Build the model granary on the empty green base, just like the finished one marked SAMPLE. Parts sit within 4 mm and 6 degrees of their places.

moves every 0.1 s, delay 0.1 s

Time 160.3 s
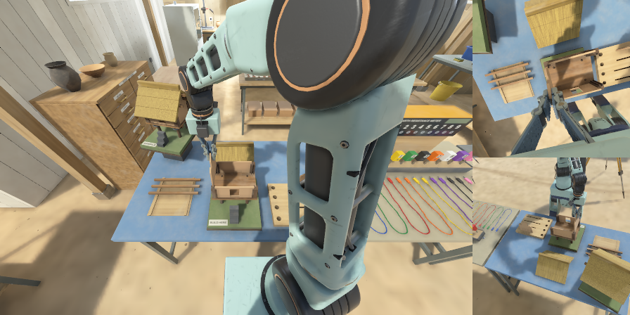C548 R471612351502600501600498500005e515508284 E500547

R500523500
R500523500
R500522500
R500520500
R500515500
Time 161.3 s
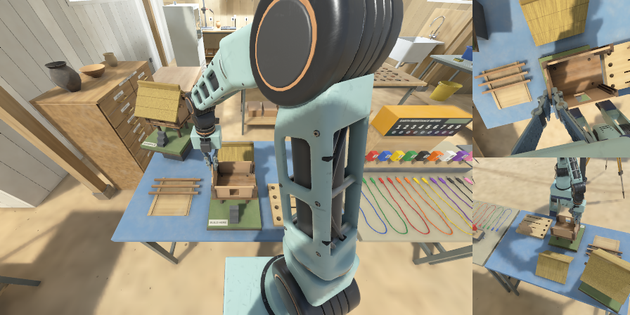C548 R471626352502600501600498500005e512510290 E500547

hold
hold
R500503500500500500514
hold
R500503500
hold
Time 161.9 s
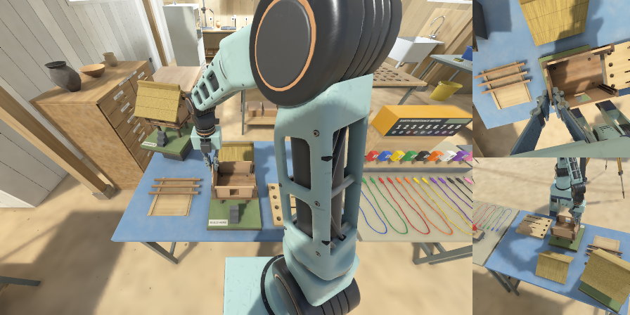C548 R471627351502600501600498500020e512510290 E500547

hold
hold
hold
R500498500
R500491500
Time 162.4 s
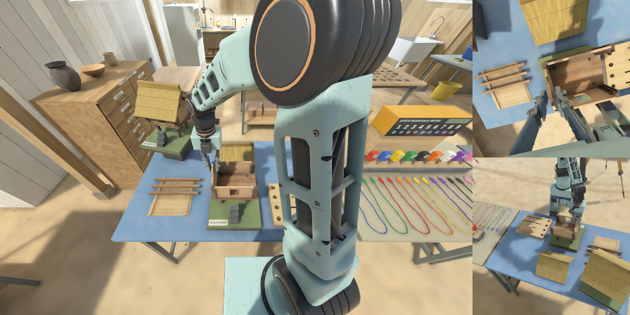C548 R471627351502600501600498500020e512510290 E500547

R500482500
R500470500
R502463500500501500500
R509469500500504500500
R519483501499507500500
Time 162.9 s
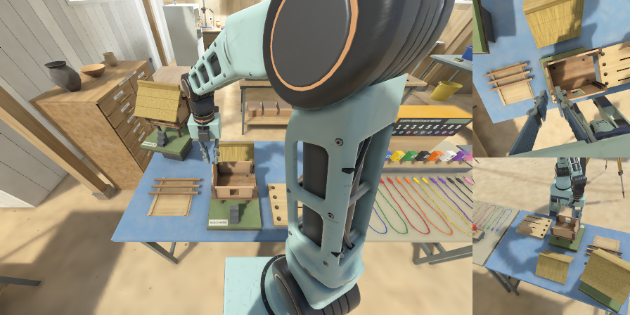C548 R471613351501600501600499499020e515508285 E500547

R530496504499512500500
R538506504500516500500
R543510504500518500500
R543510504500518500500
R544510504500518500500
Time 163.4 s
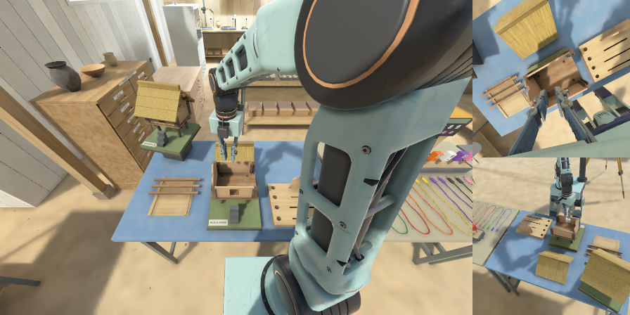C548 R492614354501600500595499469020e521506280 E500547

R544510504499518500500
R543510504499518500500
R544510504500518499503
R543510504500518499500
R544510504500518499500
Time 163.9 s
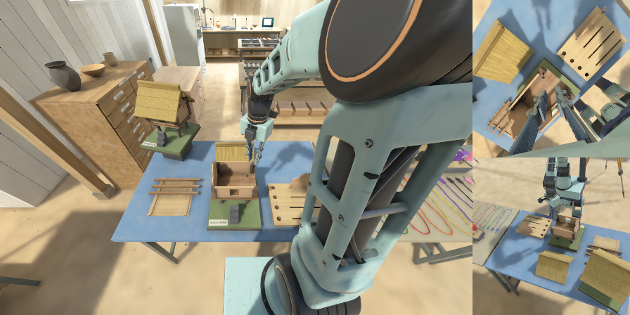C548 R517619356501600499579499438023e525506281 E500547

R544510504500517500500
R544510504500518500500
R544510503500518499500
R543509504500518499500
R543509504500518499500
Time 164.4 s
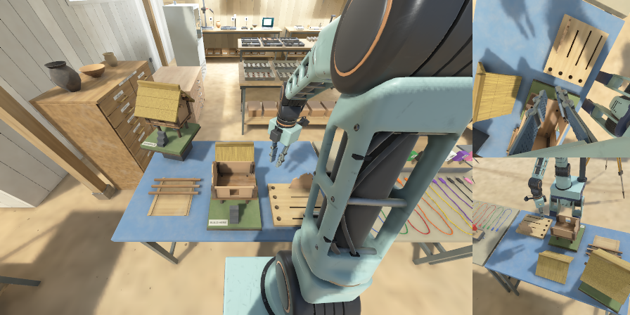C548 R540625358500600498553498415023e529507286 E500547

R544510504500518499500
R544510504501518499500
R544510504501518499500
R543511503500517500500
R543513503500517500500
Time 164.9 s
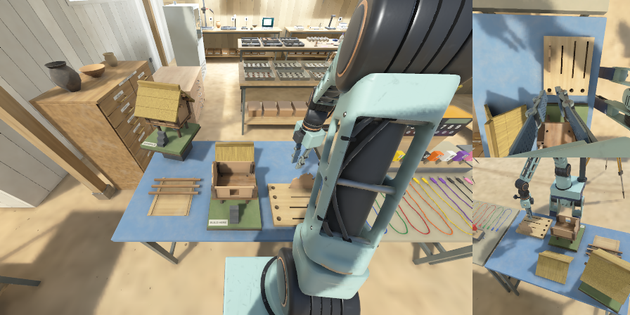C548 R565630360500600498522498402023e535511295 E500547

R541516503500517499500
R536519503500515499500
R523520502501509499500
R510517501501504499500
R502512499
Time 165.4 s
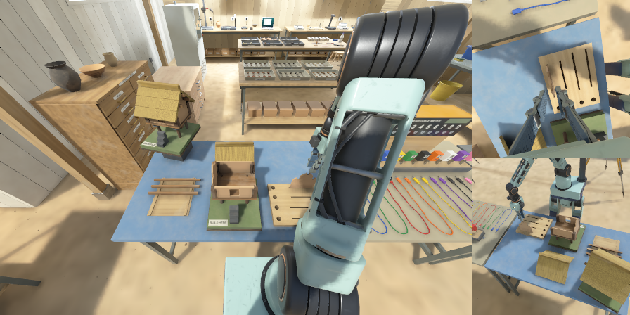C548 R580640361500600498500498400023e541517304 E500547

R500507500
R499503500
hold
hold
hold
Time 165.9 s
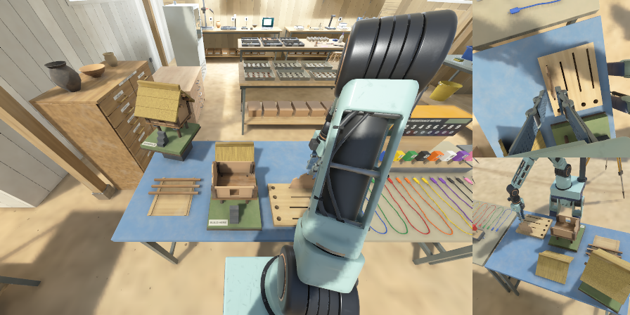C548 R580642361501600498500498400023e541518305 E500547

hold
R500507500
R500515500501500501500
R500523500
R501527500
R500523500
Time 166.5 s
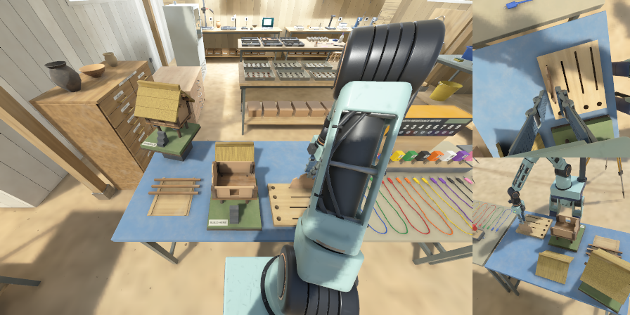C548 R580651361500600499500499400023e543521309 E500547

R500515500
hold
R500502500
hold
R500500500500500500477
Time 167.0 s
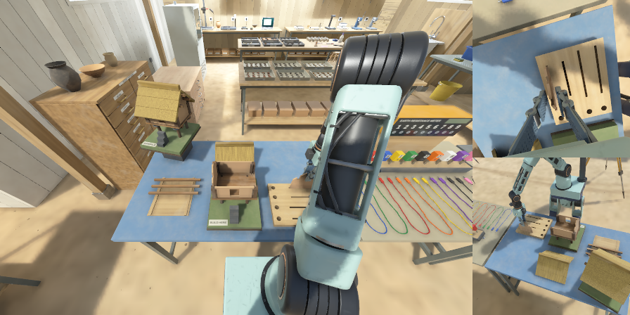C548 R580655361500600499500499400023e544523311 E500547

hold
hold
hold
hold
hold
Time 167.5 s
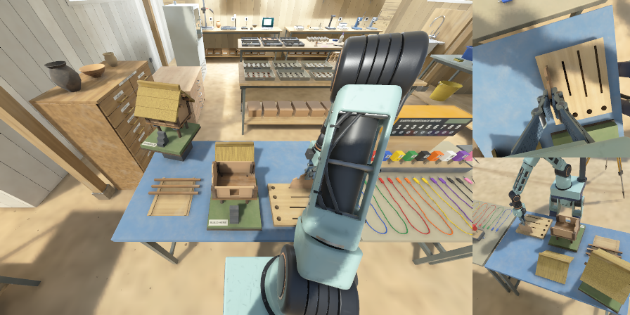C548 R580655361500600499500499400005e544523311 E500547

hold
hold
R500492500
R500484500
R498476500500499500500
R495473499500497500500
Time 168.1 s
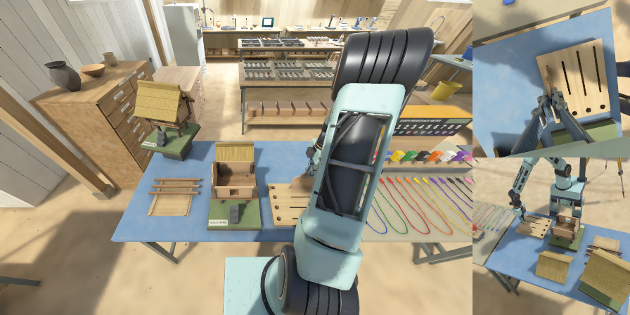C548 R580650361500600499500499400005e543520308 E500547

R486471498500491500500
R478471497499485500500
R474474497499482500500
R474478496499482500500
R474481496500482500500
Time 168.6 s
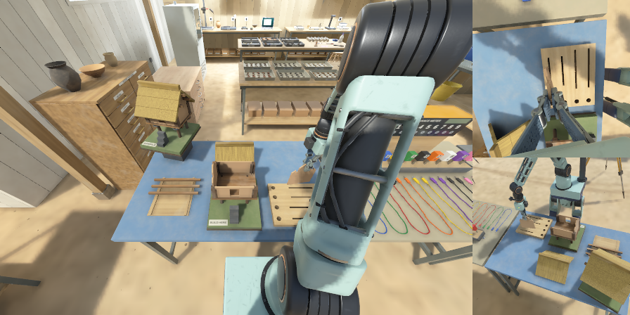C548 R570635360501600499523499403005e537512297 E500547

R473481496500482501500
R473482496500482501500
R474483497500482500500
R474483496499482500500
R473482496499482501500
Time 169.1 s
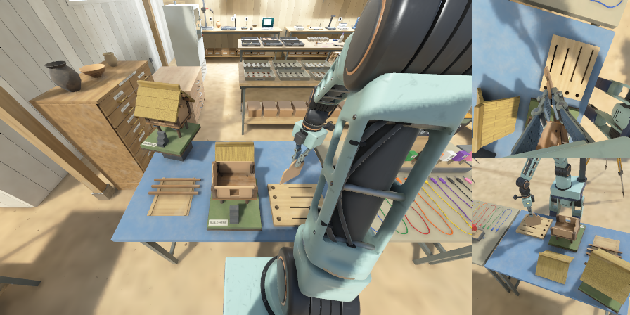C548 R555625358501600500555499417005e533507286 E500547

R473482496500482501500
R474482496500482500500
R473482496500481500500
R473482496499482500500
R474483496500482500500
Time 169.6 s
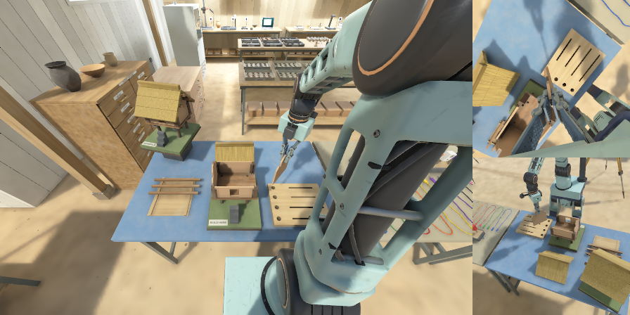C548 R541615355501600500581499441005e530505278 E500547

R474483497500482501500
R474483496500482501500
R474483496500482500500
R474484496499482500500
R473486496500482500500
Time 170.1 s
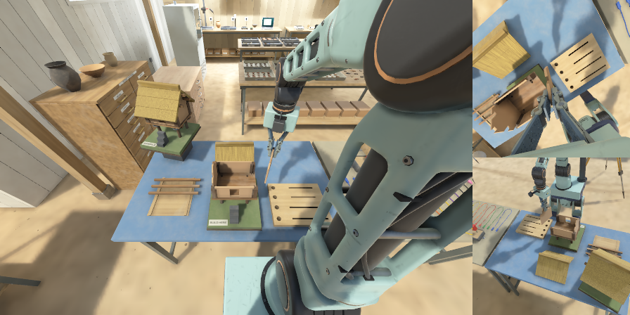C548 R526606353501600500596499472005e528503271 E500547

R474490496500483500500
R476494496500484500500
R484502498500489501500
R492510499500494501500
R498511500
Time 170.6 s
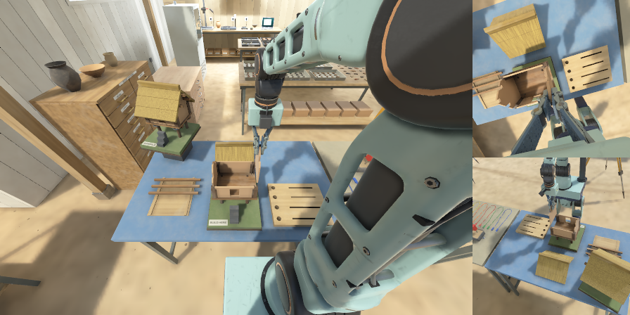C548 R515603351501600500600499499005e527503270 E500547

R499508500
hold
hold
hold
hold
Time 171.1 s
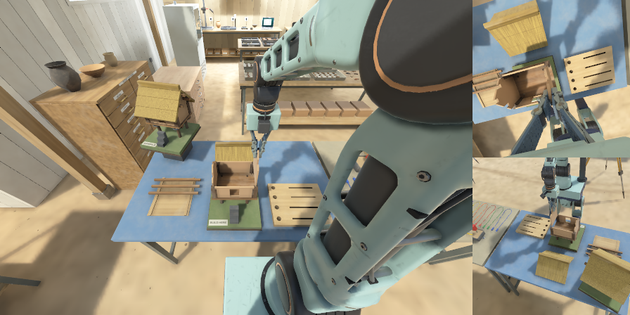C548 R514606351500600500600500500005e527503271 E500547

hold
R501502501499500500500
R501504501
R501506501
R500506500
R500506500
R500508500
